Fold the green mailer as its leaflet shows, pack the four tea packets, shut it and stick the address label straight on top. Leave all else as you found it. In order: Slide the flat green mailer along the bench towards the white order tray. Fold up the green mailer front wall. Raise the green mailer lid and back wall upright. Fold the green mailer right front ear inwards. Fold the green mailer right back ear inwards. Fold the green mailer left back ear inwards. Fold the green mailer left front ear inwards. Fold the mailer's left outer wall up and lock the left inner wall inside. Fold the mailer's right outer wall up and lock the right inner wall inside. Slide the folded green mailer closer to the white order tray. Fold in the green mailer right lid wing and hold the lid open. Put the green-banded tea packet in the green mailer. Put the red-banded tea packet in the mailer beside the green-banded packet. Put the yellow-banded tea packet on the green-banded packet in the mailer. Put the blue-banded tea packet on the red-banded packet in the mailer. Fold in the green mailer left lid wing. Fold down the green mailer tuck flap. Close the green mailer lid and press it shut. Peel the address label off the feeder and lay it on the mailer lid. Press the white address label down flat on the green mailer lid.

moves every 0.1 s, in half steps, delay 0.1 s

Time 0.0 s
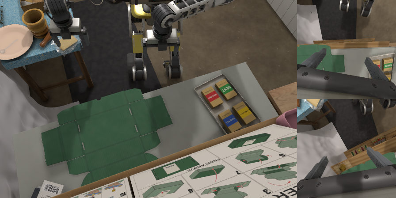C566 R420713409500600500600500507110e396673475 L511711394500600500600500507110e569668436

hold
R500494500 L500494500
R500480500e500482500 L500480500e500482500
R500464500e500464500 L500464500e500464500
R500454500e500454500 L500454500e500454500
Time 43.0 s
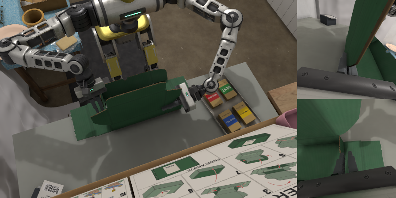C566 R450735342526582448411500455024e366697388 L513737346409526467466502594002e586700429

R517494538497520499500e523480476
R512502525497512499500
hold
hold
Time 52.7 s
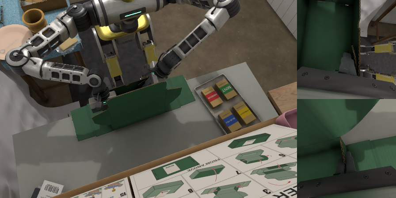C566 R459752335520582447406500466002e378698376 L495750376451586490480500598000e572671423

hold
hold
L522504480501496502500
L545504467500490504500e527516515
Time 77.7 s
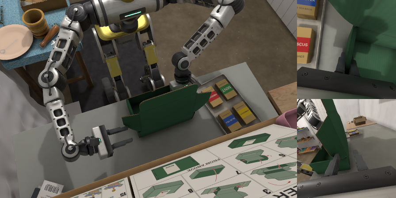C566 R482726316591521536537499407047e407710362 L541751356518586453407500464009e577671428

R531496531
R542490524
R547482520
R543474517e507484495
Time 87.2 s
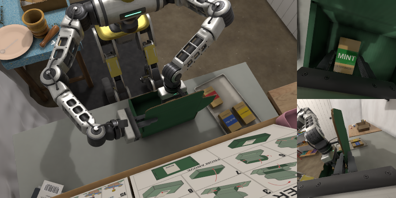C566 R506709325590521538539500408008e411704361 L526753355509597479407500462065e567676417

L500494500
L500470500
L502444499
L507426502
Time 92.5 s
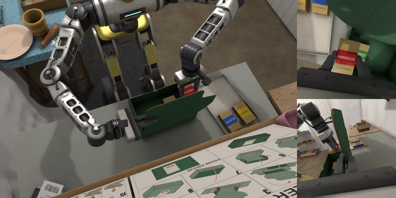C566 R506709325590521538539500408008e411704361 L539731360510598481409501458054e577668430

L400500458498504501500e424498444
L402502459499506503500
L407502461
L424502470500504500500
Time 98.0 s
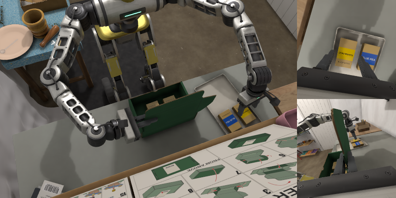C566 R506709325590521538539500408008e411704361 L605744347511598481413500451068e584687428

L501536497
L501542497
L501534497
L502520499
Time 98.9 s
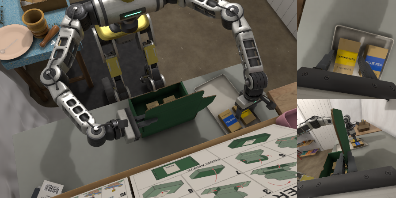C566 R506709325590521538539500408008e411704361 L605752347511598481413500451068e584690427

L500500500500500500497
hold
L500500500500500500497
hold
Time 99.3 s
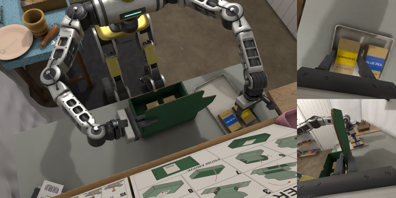C566 R506709325590521538539500408008e411704361 L605752347511598481413500451062e584690427

L499500498500500500497
hold
L500502500500500500497
hold
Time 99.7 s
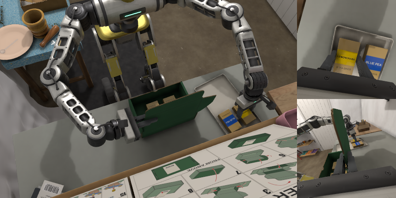C566 R506709325590521538539500408008e411704361 L605752347511598481413500451054e584690427

L500498500
L497476503
L488452507500502500500
L469438521500504500500
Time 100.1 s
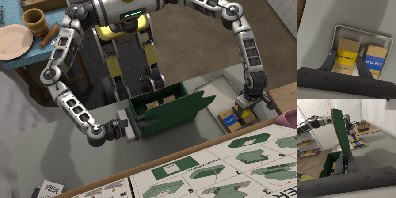C566 R506709325590521538539500408008e411704361 L605751347511598481413500451054e584689428

L447440536500504500500
L428452552500504500500e524448555
L414464560500504500500e520454557
L409472564501504502500e516462552
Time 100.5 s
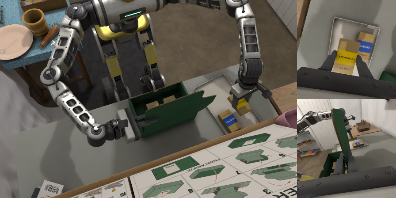C566 R506709325590521538539500408008e411704361 L592738356511597480411500454054e589677440

L406476563503504501500
L401478554503506501500
L394482537
L390488511501504502500
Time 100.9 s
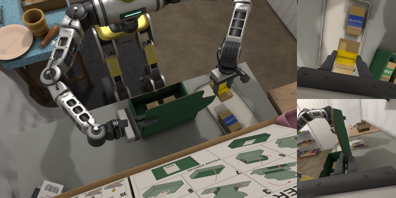C566 R506709325590521538539500408008e411704361 L575733367510597480410500456054e591673446

L387494486501504502500
L389500469501506502500
L391502459500506500500e438482430
L394502456500504500500e432484430
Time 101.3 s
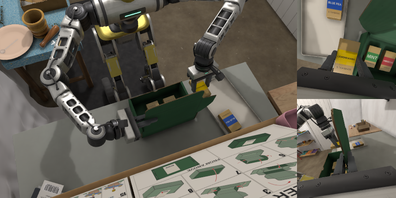C566 R506709325590521538539500408008e411704361 L551731365509598480409500459054e584669438

L400502458500504500500e431492435
L418502466
L438502475
L466500485
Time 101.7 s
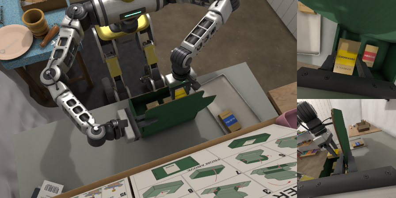C566 R506709325590521538539500408008e411704361 L531732357509598480408501462054e570666424

hold
hold
L502500499
L500500500500502500500
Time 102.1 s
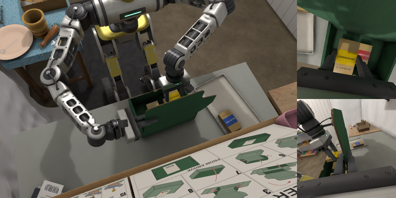C566 R506709325590521538539500408008e411704361 L526732355509598480408500462054e566667421

hold
L500512500
L502534499
L502552499
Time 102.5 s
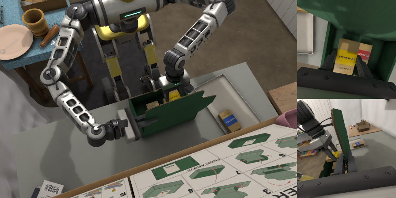C566 R506709325590521538539500408008e411704361 L526732355508598480407500463054e566667421

L499558498
L499554498
L500542500
L500526500
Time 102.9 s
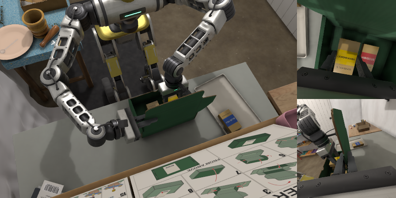C566 R506709325590521538539500408008e411704361 L526744354509598480407500463054e567672419

hold
L500504500500500500511
hold
hold
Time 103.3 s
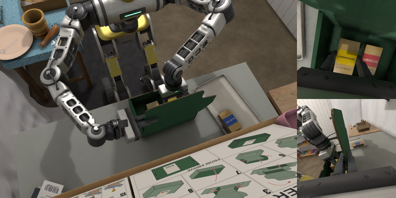C566 R506709325590521538539500408008e411704361 L526747355509598480407500463065e567673418

hold
L503482501
L505452502
L517436506
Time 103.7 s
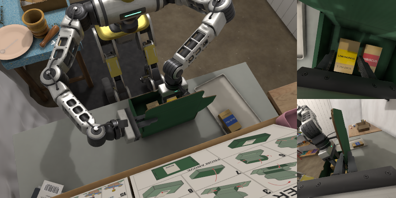C566 R506709325590521538539500408008e411704361 L527745355508598480407500463065e567673418

L536438514
L561456523500498500500
L584476533500494500500e552488557
L599492538500494500500e560496565
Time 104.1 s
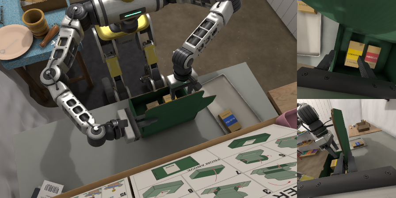C566 R506709325590521538539500408008e411704361 L539733360509597479408500461065e576668429

L605500542500494500500e561506568
L603506537502494499500e555514564
L601508527502494499500e545518555
L596510503500494500500e531520535
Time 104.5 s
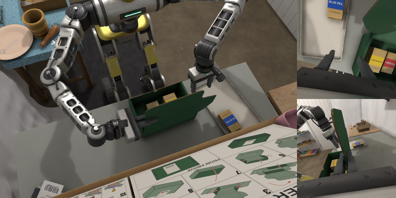C566 R506709325590521538539500408008e411704361 L561734367510598480410500457065e587670442

L584516473500494500500
L570524444502496499503
L561528420502496499500
L556530407500494500500
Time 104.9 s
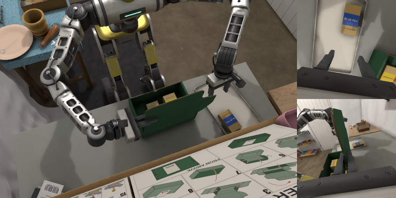C566 R506709325590521538539500408008e411704361 L575737360510598481411500454068e589674441

L552530404497494499500
L544526416497496499500
L535520430499496498500
L522514453
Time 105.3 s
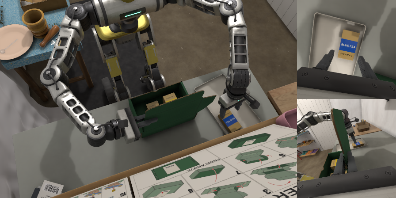C566 R506709325590521538539500408008e411704361 L587743340511598482413500451068e578685422

L508506477
hold
hold
hold
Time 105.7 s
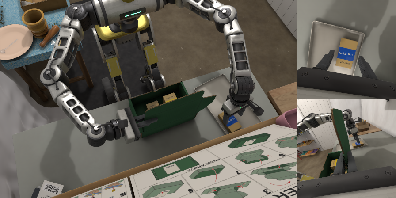C566 R506709325590521538539500408008e411704361 L588744338511598481413500450068e575686420

L499518498
L500534496
L501540497
L499532498
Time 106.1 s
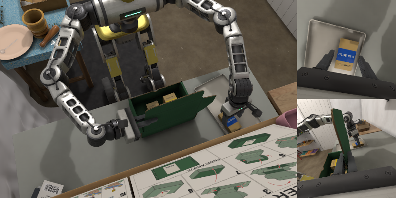C566 R506709325590521538539500408008e411704361 L588749337511598481413501450068e575688419

L500520500
hold
hold
L500500500498502501497
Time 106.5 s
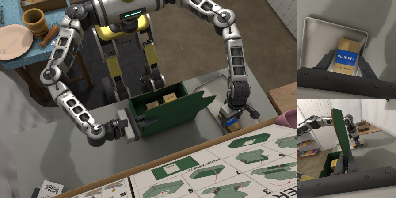C566 R506709325590521538539500408008e411704361 L588752337511598481413501450068e575690419

hold
L500500500500500500497
L499500498
L499500498500500500497
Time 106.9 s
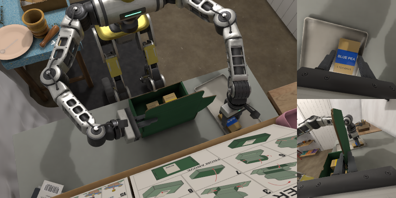C566 R506709325590521538539500408008e411704361 L588752337511597481413500451062e576690419

hold
L500500500500500500497
hold
L500500500500500500497
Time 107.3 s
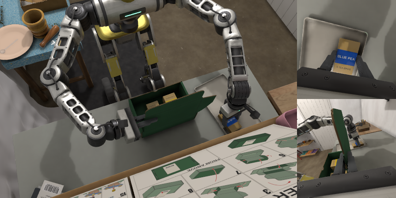C566 R506709325590521538539500408008e411704361 L588752337511597481413500451056e576690419

hold
L500498500
L499478503500500500497
L495456510500502500500
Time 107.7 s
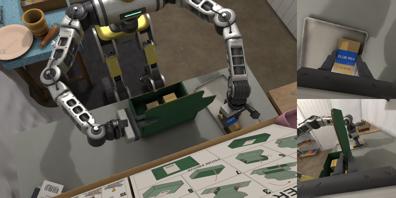C566 R506709325590521538539500408008e411704361 L588750337511597481413500451054e576689420

L485440527
L473440547502504499500e529444547
L462450567
L453462583501504502500
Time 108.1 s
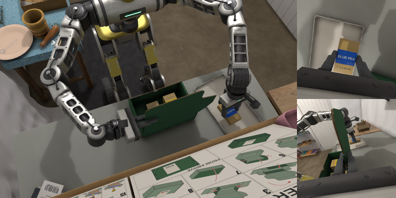C566 R506709325590521538539500408008e411704361 L583738346511597480412501453054e582679429

L450470591501504502500
L445474590
L439478575503504501500
L431482555
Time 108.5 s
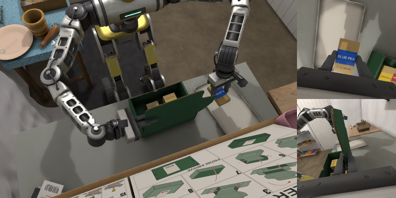C566 R506709325590521538539500408008e411704361 L573733363510597480411500455054e588673441

L419488523501504502500e485476495
L409494497500504500500
L402498474502504499500
L399500462501504502500
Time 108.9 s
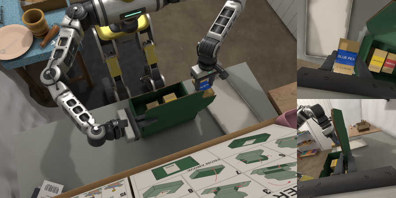C566 R506709325590521538539500408008e411704361 L553731365510597480409501458054e583667438

L398502459501504502500
L400502460
L398502459500504500500e427492441
L400502460
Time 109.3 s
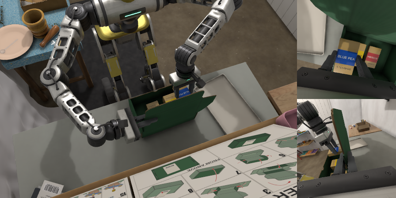C566 R506709325590521538539500408008e411704361 L534731358509598480409501460054e573667427

L402500459498504501500
L408502463
L424502470500504500500
L444500477
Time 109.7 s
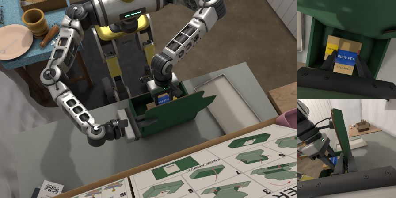C566 R506709325590521538539500408008e411704361 L513731350509598480408500462054e557667416

L469500486
hold
hold
hold
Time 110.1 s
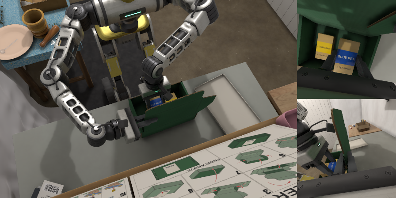C566 R506709325590521538539500408008e411704361 L508731347509598480407501463054e550668412

hold
L502522499
L502546499
L502560499
